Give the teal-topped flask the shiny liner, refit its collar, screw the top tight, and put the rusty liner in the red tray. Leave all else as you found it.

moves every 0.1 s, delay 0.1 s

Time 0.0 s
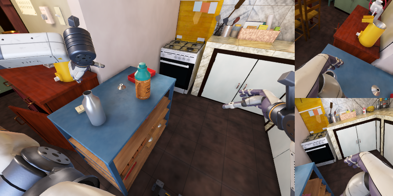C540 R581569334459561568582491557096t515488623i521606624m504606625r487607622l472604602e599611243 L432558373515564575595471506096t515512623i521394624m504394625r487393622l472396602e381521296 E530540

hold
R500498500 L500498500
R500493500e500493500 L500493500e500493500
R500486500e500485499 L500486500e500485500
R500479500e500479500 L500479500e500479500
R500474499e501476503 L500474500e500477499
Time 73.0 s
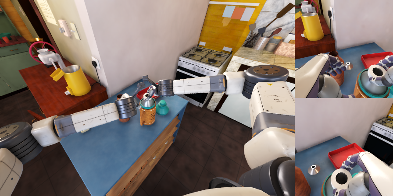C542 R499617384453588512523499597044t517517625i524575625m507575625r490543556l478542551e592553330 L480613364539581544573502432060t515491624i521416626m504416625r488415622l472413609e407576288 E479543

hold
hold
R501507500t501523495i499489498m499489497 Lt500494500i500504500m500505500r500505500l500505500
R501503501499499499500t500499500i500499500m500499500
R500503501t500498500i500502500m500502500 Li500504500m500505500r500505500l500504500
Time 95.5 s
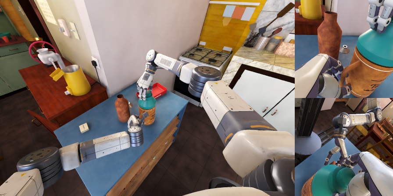C542 R497615383500600500446500416058t515508624i524582626m507581625r490540566l479539559e551560340 L488649362546571554577500436018t515469624i521437625m504437626r488436622l472434610e416599279 E479543

R501505501500546499500t502531495i499485498m499484497r500500497l501500497
R502505501500557500500r500500497e567501487
R501505501500558500500m500485497r500500497l500500498e561495484
R501505500500554501500r500500497l500500498e551490484
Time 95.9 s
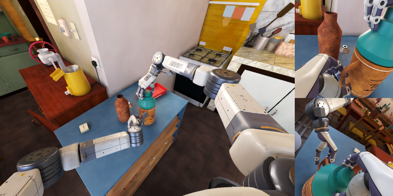C542 R497615383501600500411501455056t515509624i524581625m506580625r490540562l479539556e569561337 L488650362546571554577500436018t515469624i521437625m504436626r488436622l472434610e416599280 E479543

R501505500500550501500e537485487
R501505499500545500500r500501497l500501498e526480490
R500505499500540500500 Lm500501499
R500505499500537500500
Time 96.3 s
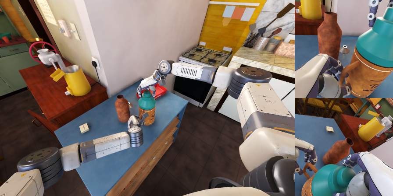C542 R497616384501600500403501522056t514509624i524581625m506580625r491540559l479540553e585555332 L488650362546571554576500436018t515469624i521437625m504436626r488436622l472434610e416599279 E479543

R500505499499536500500t505532495r499501499l500501499e503483498
R500505499499536500500e497485501
R500505499500536500500
R500505499500538500500i498486498r500502499l500501499
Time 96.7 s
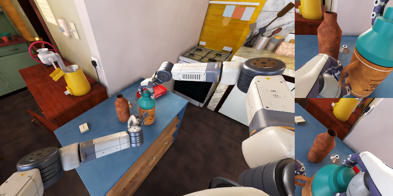C542 R497615383500600500425500567056t514509624i524581625m506580625r490541557l478541552e587547331 L488649362546571554577500436018t515469624i521437625m504436625r488436622l472434610e416599280 E479543

R499505500500543500500
R499505500500549500500e472501512
R499505500500555500500e461502515
R499505500500557499500e455502515
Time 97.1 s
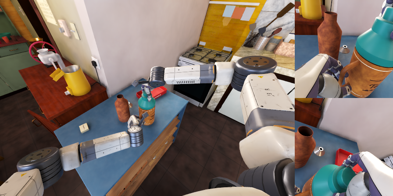C542 R497616383500600500475500597056t515509624i524581625m506580625r490543556l478542551e580547334 L488650362545571554577500436018t515469624i521437625m504436625r488436622l472434610e416599280 E479543

R499505500500559499500e449505514 Lm500501500
R498505500500556499500
R498504500500538499500
R499504500500517499500 Lm501501500
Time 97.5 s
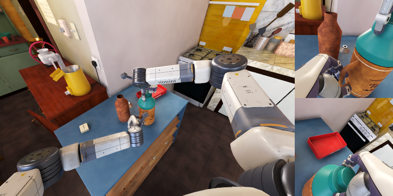C542 R497616383499600500550500586057t515509624i524581625m506580625r490543556l478542551e563549339 L488649362546571554577500436018t515469624i521437625m504436625r488436622l472434610e416599280 E479543

hold
hold
Lm500501500
Rt502518498i499492499m500492498
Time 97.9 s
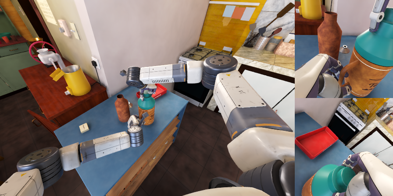C542 R497616383500600500562500578056t516509624i524581625m506580625r490543556l478542551e559550340 L488649362546571554577500436018t515469624i521437625m505436626r488436622l472434610e416599280 E479543

R500502501t500502500i500499500m500499500
R500500501t500498500i500502500m500502500
R501499501500499500500t500496500i500504500m500504500 Lm499501500
R501498500500488500500t500493500i500509500m500510500r500499502l500499501
R501498500500467500500t500493500r500500504l501498503e529494495
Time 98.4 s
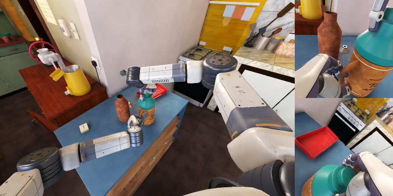C542 R497616383500600500562500578062t515506624i524584625m506583625r490543556l478542551e559549339 L488650361546571554577500436018t515469624i521437625m504437626r488436622l472434610e416599279 E479543

R501499500500450500500t500498500m500505500r500499504l501498506
R501500499500443500500i500501500r500498506l500499504e549496487 Lm500499500
R501501499500442500500
R500500500500443501500r500499505l500500502e539496485
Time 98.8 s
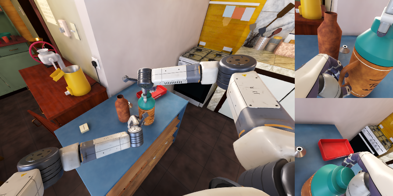C542 R497616383501600500508500600075t515501624i524591625m506591625r490541561l479540556e573548336 L488650362546571554577500436018t515469624i521437625m504437626r488436622l472434610e416599279 E479543

R500500500500446501500r500500502e529491487
R500499501500454501500r500500502
R500499501500461501500l500500501
R500499501500464501500l500500501
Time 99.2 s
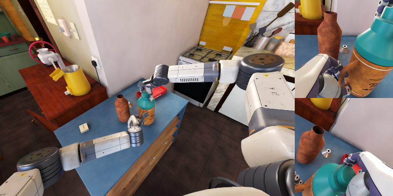C542 R497615383501600500440501580074t515502624i524591625m506591625r490540565l478540558e585545332 L488649361546571554577500436018t515469624i521437625m504436626r488436622l472434610e416599279 E479543

R500500501500465501500
R500500501500465500500
R500500500500464500500l501499501e495526503 Le500500499
R499500500500459500500e489533504
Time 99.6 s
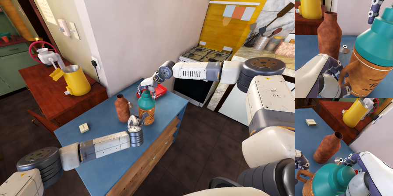C542 R497615383501600500409501543074t515502624i524591625m506591625r490540566l478540559e587549331 L488649362546571554577500436018t515469624i521437625m504436626r488436622l472434610e416599279 E479543

R500501500500454500500
R500501500500449500500
R499500500500445501500
R499500500500442500500e440504515
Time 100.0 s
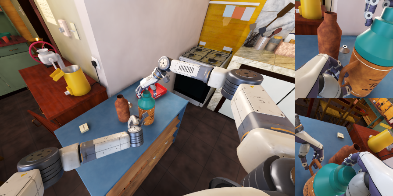C542 R497615383501600500402501482074t515502624i524591625m506591625r490540566l479539560e578560335 L488650362546571554577500436018t515469624i521437625m504436626r488436622l472434610e416599279 E479543

R499500500500441500500
R499499500500452500500
R500499499500473499500
hold
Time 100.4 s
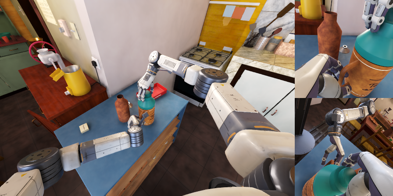C542 R497616383499600499445498417074t515502624i524591625m506591625r490540566l479539560e551561339 L488650361546571554577500436018t515469624i521437625m504436626r488436622l472434610e417599279 E479543

hold
hold
hold
hold
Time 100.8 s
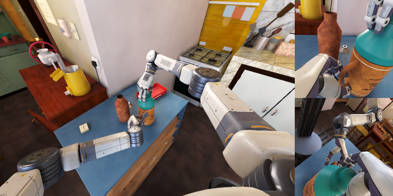C542 R497615383500600500447500415074t515502624i524591625m506591625r490540566l479539560e550561340 L488650362546571554577500436018t515469624i521437625m504436626r488436622l472434610e416599279 E479543

R499501501
R499501501
hold
R500500500500499500500
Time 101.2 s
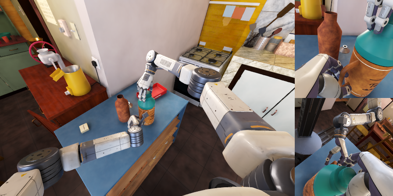C542 R497616383500600500447500415074t515502624i524591625m506591625r490540566l479539560e550561340 L488650362546571554577500436018t515469624i521437625m504436626r488436622l472434610e416599279 E479543

R500500500
hold
Rt500505500i500495500m500495500
R498500499500501500500i500494500
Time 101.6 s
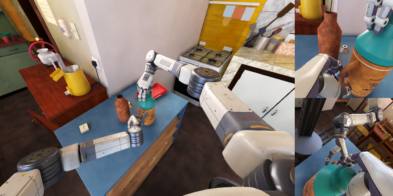C542 R497616383500600500448500415074t515502624i524591625m506591625r490540566l479539560e550561340 L488650362546571554577500436018t515469624i521437625m504436626r488436622l472434610e416599279 E479543

R497500499t499505500i500494500m500495500
R497500499t499505500i500494500m500495500
Ri500495500m500495500
Rt500499500i500495500m500495500
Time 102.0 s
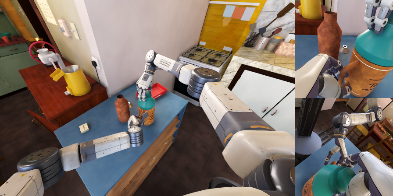C542 R496616383500600500447500415062t515508624i524584625m506585625r490540566l479539560e549561340 L488650362546571554577500436018t515469624i521437625m504436626r488436622l472434610e416599279 E479543

Rt500499500i500501500m500495500
Rt501514499i499494500m500495499r500500499l500500499
Rt502532495i499487498m500489497r500500497l500500498
R500503501500502500500t503544489i498479497m500482495l501500497
R500506500500506500500r500500497
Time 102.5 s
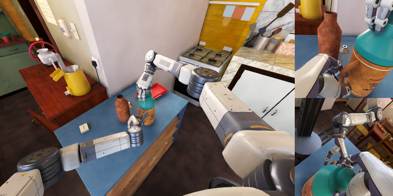C542 R496616383500600500447500415056t515510624i524581625m506581625r490540564l479539558e549561340 L488650361546571554577500436018t515469624i521437625m504436626r488436622l472434610e416599279 E479543

R500506500500524500500t504543489i498477496m499479495r500500497l501501497e532501498
R500506500500544500500r500500497e557503494
R502506500500556500500r500500497l500500498e570500488
R502506500500559500500t504543488r500500497l500500498 Lm501501499
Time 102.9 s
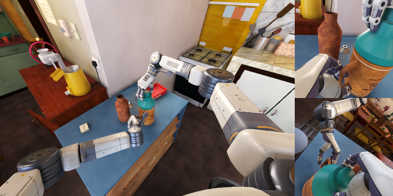C542 R496616383501600500413501452055t515510624i524581625m506580625r491540560l479540554e568561338 L488650362546571554577500436018t515469624i521437625m504436626r488436622l472434610e416599280 E479543

R501506500500555500500
R501506500500550500500e538485487 Lm500502499
R501506500500546500500r499501498l500501498e528480489
R501506500500541500500e519480492
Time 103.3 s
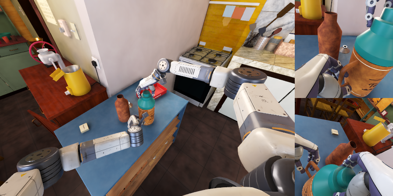C542 R496616383501600500402501520055t514510624i524581625m505580625r490540558l479540552e584555333 L488650362546571554577500436018t515469624i521437625m504436625r488436622l472434610e416599279 E479543

R501506499500537500500e509482496
R500506499500535500500r500502499l500501499e502483499
R500506499499536500500e497484501
R500506499499537500500
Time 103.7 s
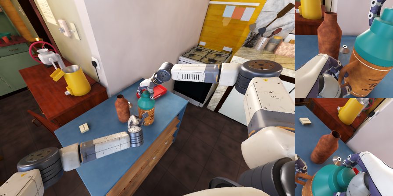C542 R496616383500600500420500560055t514510624i524581625m505580625r490542556l478541551e586550332 L488650362546571554577500436018t515469624i521437625m504436625r488436622l472434610e416599279 E479543

R500506500500537500500
R500506500500542499500
R500506500500548499500e474501511 Lm501502500
R500506500500554500500e463502514
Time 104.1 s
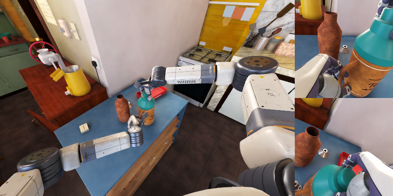C542 R496616383500600500472500596055t513511624i524581625m505581625r490542556l478542551e580547334 L488650362545571554577500436018t515469624i521437625m504436625r488436622l472434610e416599279 E479543

R500506500500558500500e457504514
R500506500499553499500t508543488m500479494r500501499e455506513 Le500499501
R500506500499540499500e463507509
R500506500499531499500t513543489e470505506 Lm499502499
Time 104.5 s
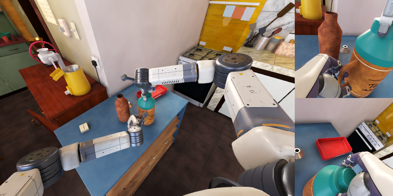C542 R496616383500600500534500594055t508511624i525580625m506581625r490543556l478542551e568548338 L488649362545571554577500436018t515469624i521437625m505436626r487435622l472434610e416599280 E479543

R501506500500527500500t515544488e476505504 Lr500502499
R501505500500522500500
Rt521544489m498477494 Lm500504498
Rt524544489 Lr501506498
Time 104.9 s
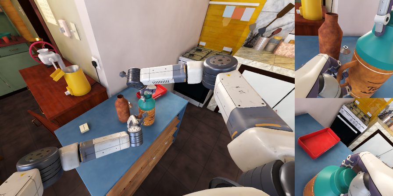C542 R496616383500600501561499580054t502511623i525579625m507582625r490543556l478542551e559550340 L487650362545571555577501436019t515469624i521437625m504434626r487432622l472434610e416599280 E479543

R500505501499503500500t526544488i496480496 Lm500505498
Lr501507498
Rt527545487m498477493 Lm500506498r501508498
R499505502499501500500t516523498i498489499m499488498 Lt500513500i500487500m500492498r501495499l501489500
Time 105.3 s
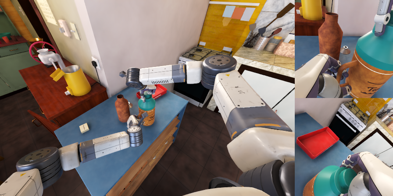C542 R496616383500600501561499579054t503511623i525579625m507581625r490543556l478542551e558550340 L487650362545571555577501436019t515470624i521437625m504435626r487432622l472434610e416599280 E479543

R499504502499499500500t499500500i501500500m500499500 Lm500490498r501493499l501488500
R500504501499497500500t499498500i500502500m500502500 Lm500489499r502494499l500490499
R500503501499497501500t499497499i500504500m500504500 Lm500493500r502496499
R500501501500497500500t504490500i499510500m500510500r500499502l500499501 L498499498m500498501
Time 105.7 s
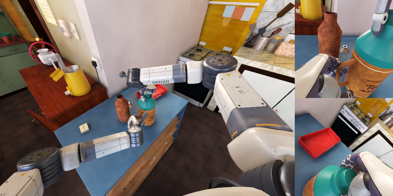C542 R496617383500600500557500582060t502508623i525581625m507584625r490543555l478542551e559550339 L488650361545571554576500436044t515482624i521424625m504423624r489424621l472422609e416599279 E479543

R500498500500497500500t509487500i499513500m500514500r500496504l500498505 L493497492r500498500
R499494500t510493501i499508500m499507500r500498508l500499504 L486495485m500502501r499500501e483509485
R499487500t507500501m499500500r500499505l500499503 L481493479e477510480
R500479500t504504501r500500502l501499504 L475494472e470506478
